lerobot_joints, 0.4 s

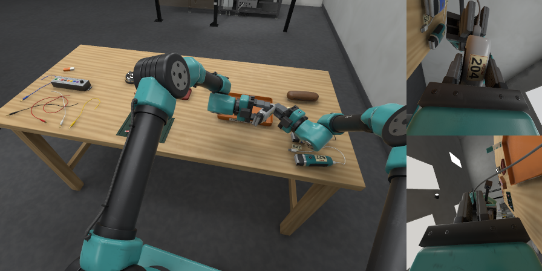R joints 7 59 81 104 64 131, 761 -75 132, 55 83 9, -13 19 -97, 12. L joints -3 61 73 79 73 151, 702 -30 154, 4 -100 1, 22 2 97, 46. Camera 45 23 718, 63 19 -76, 29 -96 0
{"right_j1.pos": 6.8, "right_j2.pos": 59.5, "right_j3.pos": 80.7, "right_j4.pos": 104.2, "right_j5.pos": 63.8, "right_j6.pos": 130.6, "right_grip.pos": 13, "left_j1.pos": -3.0, "left_j2.pos": 61.2, "left_j3.pos": 73.0, "left_j4.pos": 79.2, "left_j5.pos": 72.9, "left_j6.pos": 150.6, "left_grip.pos": 49}

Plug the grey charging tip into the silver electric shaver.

{"right_j1.pos": 7.0, "right_j2.pos": 60.0, "right_j3.pos": 79.3, "right_j4.pos": 103.2, "right_j5.pos": 64.1, "right_j6.pos": 131.8, "right_grip.pos": 0, "left_j1.pos": -3.1, "left_j2.pos": 61.3, "left_j3.pos": 72.7, "left_j4.pos": 79.4, "left_j5.pos": 72.6, "left_j6.pos": 150.6, "left_grip.pos": 33}
